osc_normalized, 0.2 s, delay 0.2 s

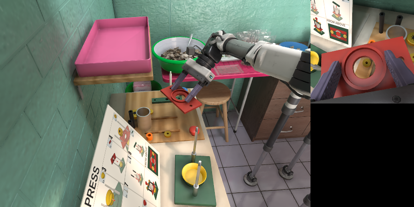R 709 -123 205, 71 23 -67, 34 -94 3, 70. Base. Camera 919 444 678, -15 -74 -65, -97 23 -5

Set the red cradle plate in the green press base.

[0.008, 0.172, 0.084, 0.016, 0.021, -0.183, -0.11, 0.000, 0.000, 0.000]
